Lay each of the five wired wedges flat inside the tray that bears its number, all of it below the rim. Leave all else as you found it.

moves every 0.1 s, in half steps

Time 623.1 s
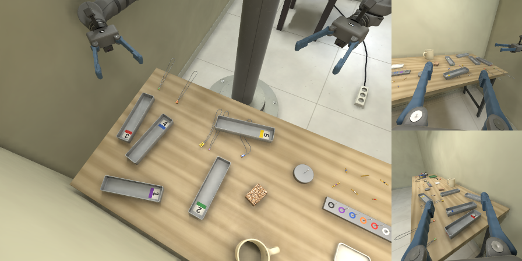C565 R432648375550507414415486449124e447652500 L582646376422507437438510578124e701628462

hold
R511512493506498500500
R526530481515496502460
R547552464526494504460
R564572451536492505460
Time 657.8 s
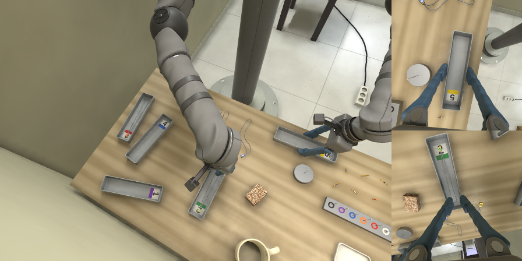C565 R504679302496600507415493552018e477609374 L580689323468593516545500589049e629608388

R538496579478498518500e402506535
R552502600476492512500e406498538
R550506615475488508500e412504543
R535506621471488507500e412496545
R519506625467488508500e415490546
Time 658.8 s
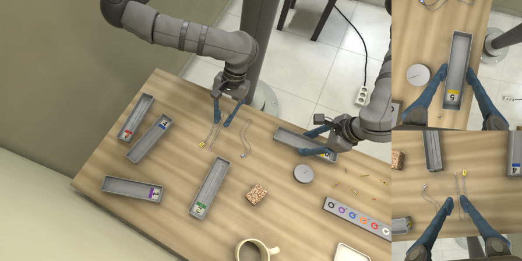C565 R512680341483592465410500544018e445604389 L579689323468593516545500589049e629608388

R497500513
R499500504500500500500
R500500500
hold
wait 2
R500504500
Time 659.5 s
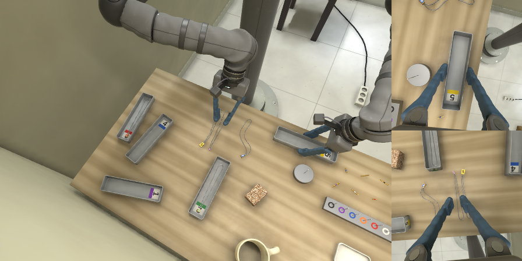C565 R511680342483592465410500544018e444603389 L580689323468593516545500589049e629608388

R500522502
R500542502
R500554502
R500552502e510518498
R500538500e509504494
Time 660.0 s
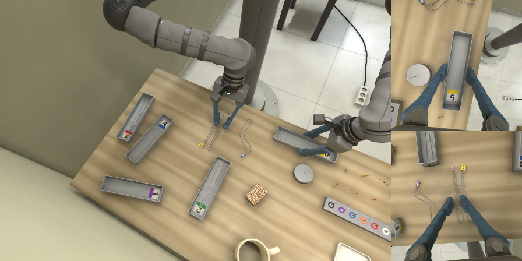C565 R512689343483592465410500544018e445607389 L579689323468593516545500589049e629608388

R500524500500500500482e507494494
R500514498
hold
hold
R500504500
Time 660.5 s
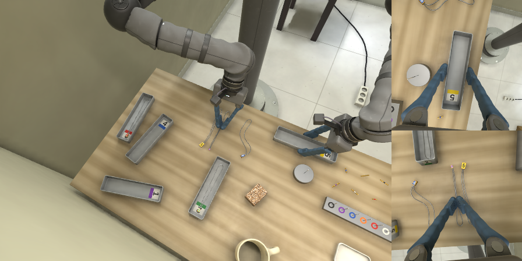C565 R511692342483592465410500544000e446606388 L579689323468593516545500589049e629608388

hold
hold
hold
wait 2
R510502514
R517502529
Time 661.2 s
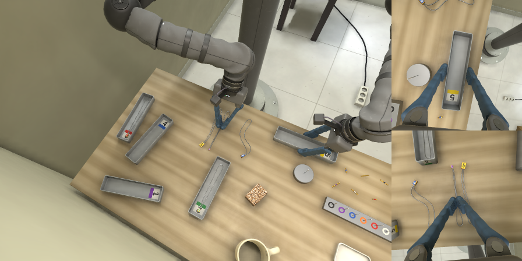C565 R512692343483592465410500544000e446606388 L579689323468593516545500589049e629608388

R531502548e518490483
R539502558e531476474
R543502565e537470468
R544502569e545470466
R544502569e548476467
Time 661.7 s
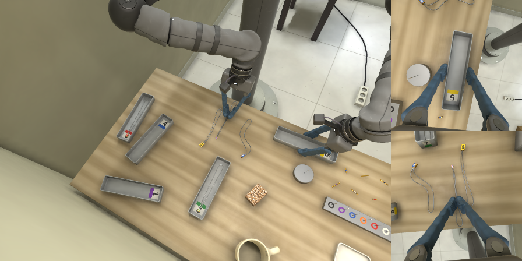C565 R518692353483592464410500544000e452602383 L580689323468593516545500589049e628608388

R542502568e547486472
R535502557
R525500541500500500540
R516494521
R506488509
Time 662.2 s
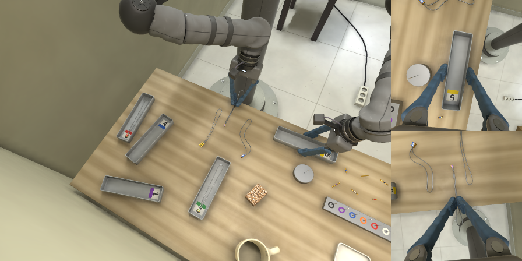C565 R526691365483592465410500544006e460601379 L579689323468593516545500589049e629608388

hold
hold
hold
hold
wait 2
R515500527500502500500e529488484
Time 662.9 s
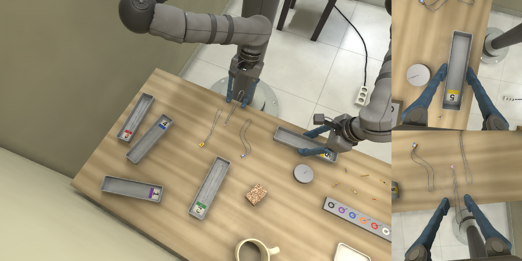C565 R526690366483592465410500544040e460600379 L579689323468593516545500589049e629608388

R527504551500504500500e550490477
R527514551e552500477
R514524530
R502522510
hold
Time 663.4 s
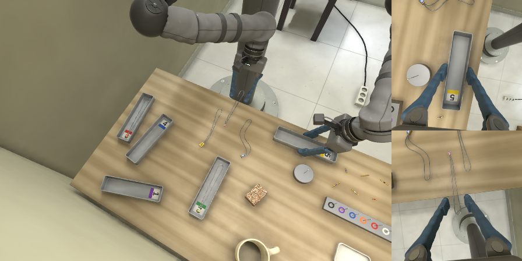C565 R530693373482592465411500546040e467600376 L579689323468593516545500589049e628608388

hold
R500500500500500500460
hold
hold
hold
hold
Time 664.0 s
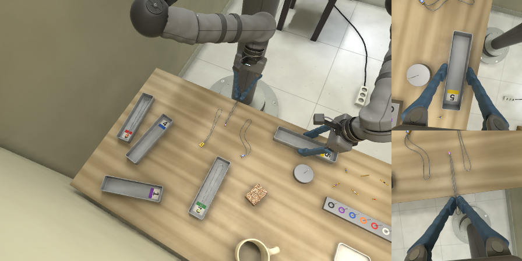C565 R530693373482592465411500546001e467601376 L579689323468593516545500589049e629608388

hold
hold
hold
hold
R500484500
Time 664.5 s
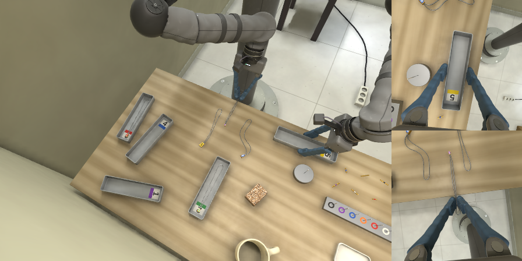C565 R530693373482592465411500546001e467601376 L580689323468593516545500589049e629608388

R500464498
R495436489
R489420480
R484420471
R484434469
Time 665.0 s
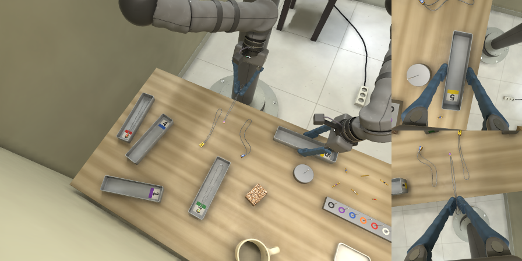C565 R528680369483592465411501545001e463592376 L579689323468593516545500589049e629608388

R490460478
R495482487
hold
hold
R500500500
hold
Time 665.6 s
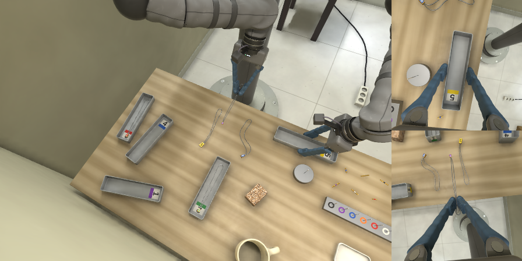C565 R527676367482592465411500546001e460589378 L579689323468593516545500589049e629608388

R491498490500506500500
R475494473498512499500
R452488450497524497500
R433484430497532495500
R419482417497538495500
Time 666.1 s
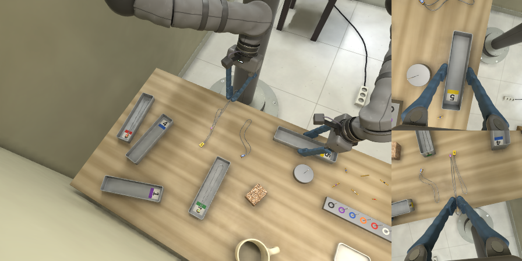C565 R519674359479592467418503558001e454588381 L579689323468593516545500589049e629608388

R413480408495542495500e441488537
R411482409495542495500e451490533
R413482408492542494500e458492529
R413486408494542493500
R413488408494542493500
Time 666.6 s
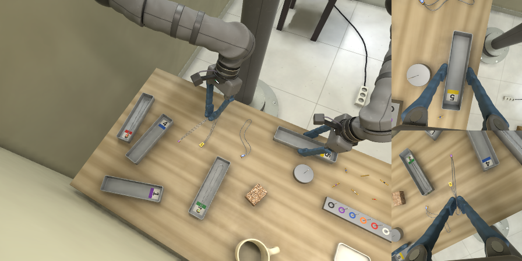C565 R502671341474592470438508578001e444587388 L579689323468593516545500589049e629608388

R413490408495542495500
R411494409493542496500
R413496408493542496500
R413498408492542494500
R413500408492542494500
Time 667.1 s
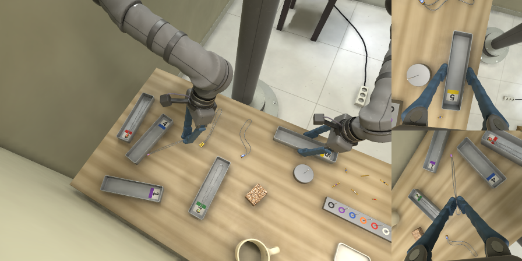C565 R482670319470592476468514594001e442589390 L579689323468593516545500589049e629608388

R413502408492542494500
R413506408493542496500
R413508408495542495500
R413510408495542495500
R415510408492542494500
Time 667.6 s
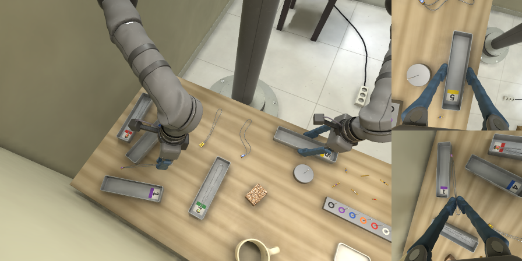C565 R465671302468593483497517598001e448592385 L579689323468593516545500589049e629608388

R423510414493540496500
R432510426493534496500
R449512443495526497500
R466518461496516499500
R480524476496508501500
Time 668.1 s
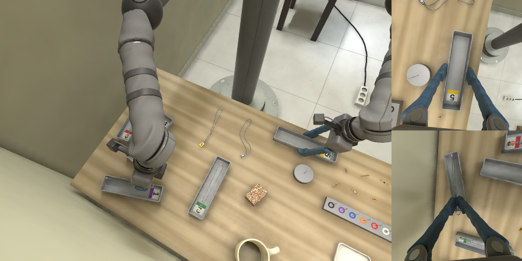C565 R451674287468594488522520596001e463598377 L579689323468593516545500589049e629608388

R493526487
R497532495
R501546498
R500550500
R500540500
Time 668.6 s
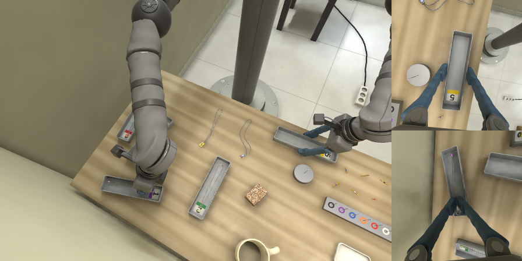C565 R450682286467594487522521595001e467603376 L579689323468593516545500589049e629608388

R502524500
hold
hold
hold
hold
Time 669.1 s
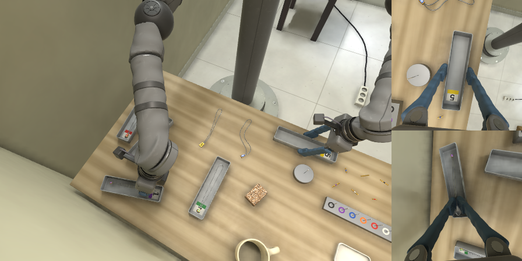C565 R450684286467594487522521595001e469605376 L579689323468593516545500589049e629608388

hold
R498500500500502500520
hold
R500500500
hold
hold
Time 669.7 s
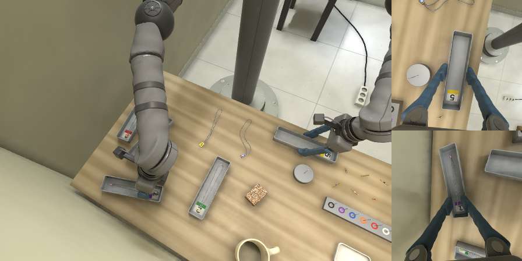C565 R450684286467594487523521595022e469605376 L579689323468593516545500589049e629608388

hold
hold
hold
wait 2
R500488500
R502478501500498500511
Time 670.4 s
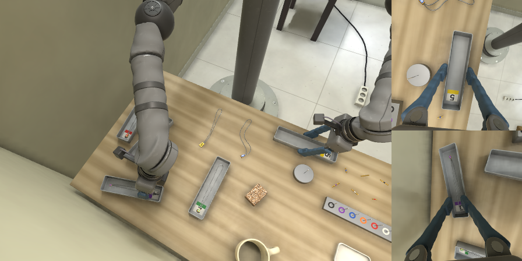C565 R450684286467594487523521595022e469604376 L579689323468593516545500589049e629608388

R515472509502490501500
R532476519502480501500
R553480532503468503500
R568484543505462503500
R578484548505456505500
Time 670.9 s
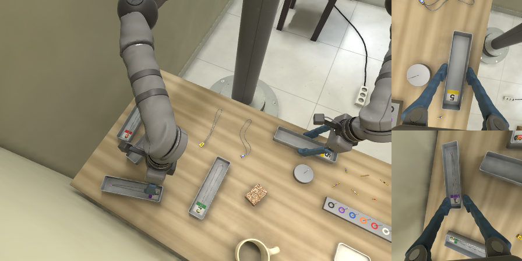C565 R457679290467593483507520598033e458599380 L579689323468593516545500589049e629608388

R583486549507454504500
R581488550507454504500
R581490550507454504500
R580492548505454505500e480478511
R583492549505454505500
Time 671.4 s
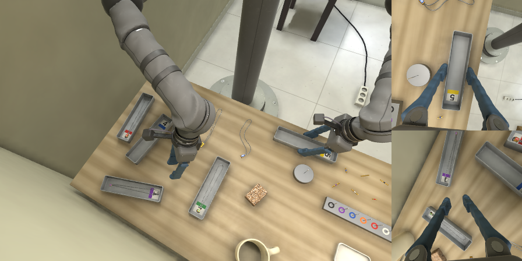C565 R475676301470592476473516595033e450595384 L579689323468593516545500589049e629608388

R582494547507454504500
R583496549507454504500
R582498547507454502500
R581502550507456502500
R580504548507456504500
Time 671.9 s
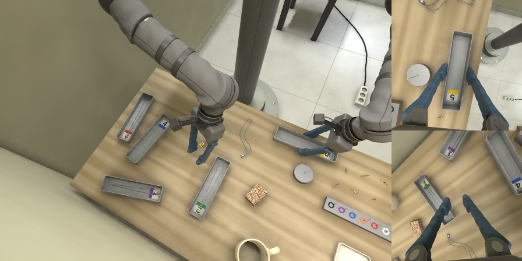C565 R492675311476593471443511581033e448592385 L579689323468593516545500589049e628608388

R582506547505454505500
R582506547505454505500
R583510549505454505500
R581512550505454505500
R583514549505454505500
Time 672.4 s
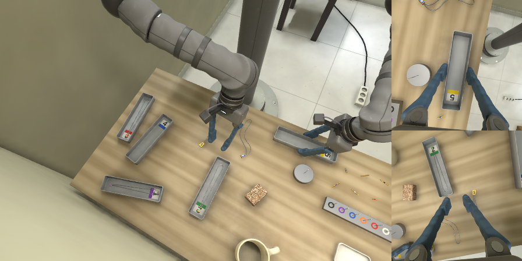C565 R509677321483593467418505558033e452592383 L580689323468593516545500589049e629608388

R583514549507454504500e527496483
R580514548507456504500e531494482
R571512544505460503500
R559512537505468503500
R542508527502476501500
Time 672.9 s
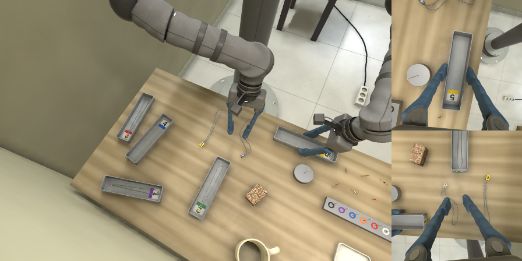C565 R525680331490594466405501530033e458591379 L579689323468593516545500589049e628608388

R527506516502484501500
R513504509
hold
R502500501
hold
hold
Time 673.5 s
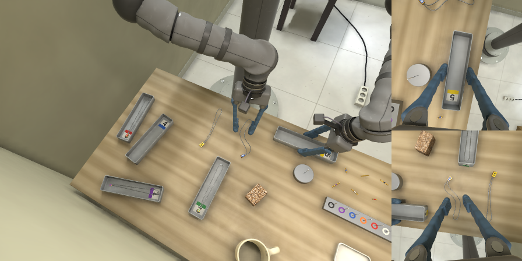C565 R529681333492594467403500523033e459591378 L579689323468593516545500589049e629608388

hold
R500522500
R500542500
R500556502
R500552500
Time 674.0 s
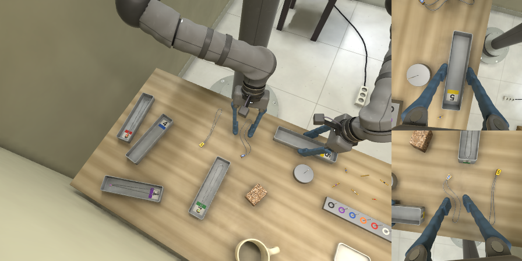C565 R529687333492594467403500523033e460595378 L580689323468593516545500589049e629608388

R500538500
R500526500500500498468
R500514500
R500508500
hold
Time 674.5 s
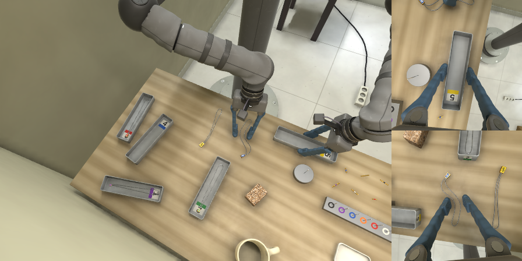C565 R529691333492594467403500523022e460598378 L579689323468593516545500589049e629608388

R500508500
hold
hold
hold
hold
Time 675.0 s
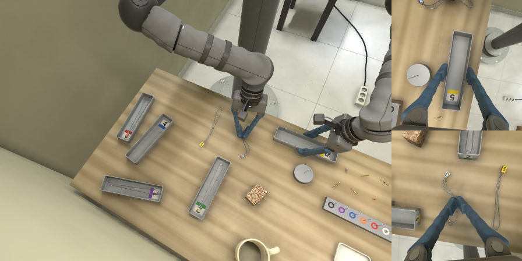C565 R529692333493594467403500523000e460598378 L580689323468593516545500589049e629608388

hold
hold
R509502512
R521502526
R534502545
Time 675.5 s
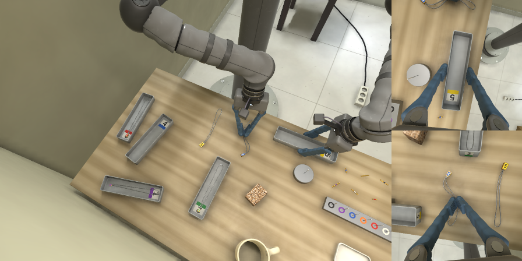C565 R531692336493594467403501523000e461599378 L580689323468593516545500589049e629608388

R543502555
R549502562
R551502563500498502500
R551502563e545500482
R549502562e545500482
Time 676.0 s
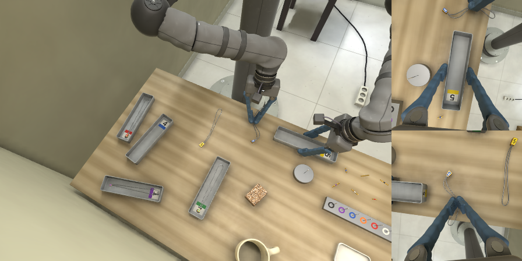C565 R541692348492594466403500522000e468599375 L579689323468593516545500589049e628608388

R540502552
R531502540500498500528
R516500523
R509498510
R501494504
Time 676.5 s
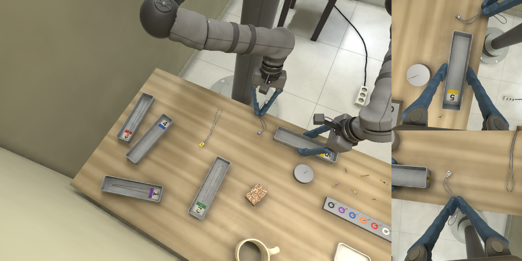C565 R546691354492594466402500522004e474600373 L579689323468593516545500589049e629608388

R500492502502500500540
R500492500
hold
R500496498
hold
